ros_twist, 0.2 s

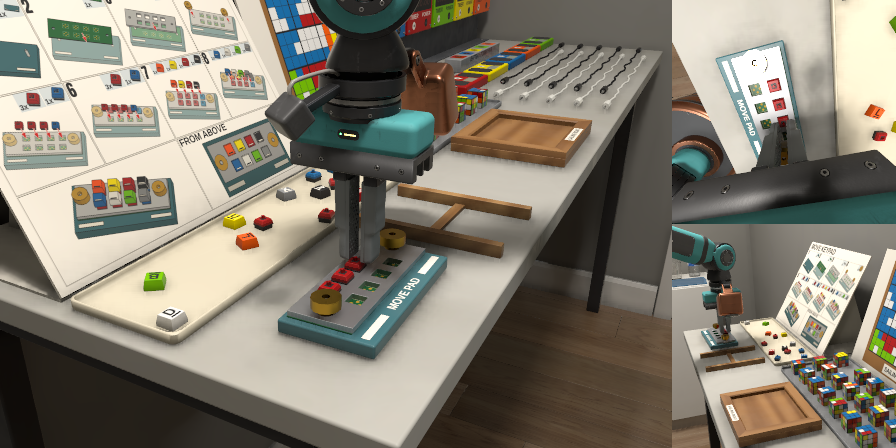R 439 491 41, 0 0 -100, 89 45 1, 9. Camera 20 819 293, 74 -54 -40, -59 -81 -1

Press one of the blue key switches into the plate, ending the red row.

twist: {linear: {x: 0.001, y: 0.001, z: 0.003}, angular: {x: 0.00, y: 0.00, z: 0.00}}
gripper: {position: 0.010}
